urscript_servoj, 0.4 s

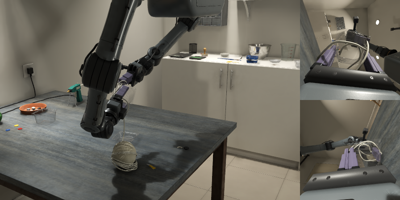R joints 42 45 -100 104 -2 29 -79, 280 29 277, -10 99 -13, 39 -8 -92, 3. L joints -2 35 -53 78 -28 64 -107, 258 52 216, 19 -93 31, -33 24 91, 82. Torso joints 608. Base. Camera -529 1090 592, 51 -81 -29, -85 -53 -2
servoj([0.7340, 0.7885, -1.7523, 1.8156, -0.0313, 0.5056, -1.3728]) # right
rq_move(246) # right
servoj([-0.0309, 0.6164, -0.9169, 1.3602, -0.4892, 1.1188, -1.8618]) # left
rq_move(34) # left
set_torso([0.608])
set_base([0.000, 0.000, 0.0000])

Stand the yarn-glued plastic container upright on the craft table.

servoj([0.7516, 0.7771, -1.7591, 1.7998, -0.0635, 0.5084, -1.3605]) # right
rq_move(240) # right
servoj([-0.1281, 0.6656, -0.7963, 1.4867, -0.5362, 0.9210, -1.8008]) # left
rq_move(41) # left
